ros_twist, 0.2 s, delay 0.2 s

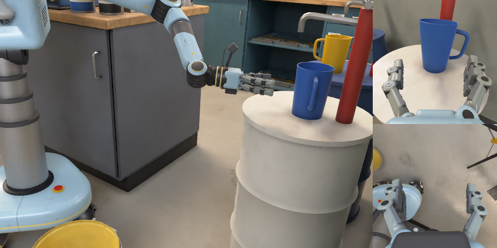R 485 -406 677, 0 0 -100, 0 -100 0, 104. L 375 853 791, 32 95 -4, 95 -32 3, 104. Camera 1313 406 1106, -89 18 -42, 18 98 3

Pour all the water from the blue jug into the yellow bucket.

right_twist: {linear: {x: 0.000, y: 0.000, z: 0.000}, angular: {x: 0.00, y: 0.00, z: 0.00}}
right_gripper: {position: 0.104}
left_twist: {linear: {x: -0.001, y: 0.002, z: -0.001}, angular: {x: 0.00, y: 0.00, z: 0.00}}
left_gripper: {position: 0.104}
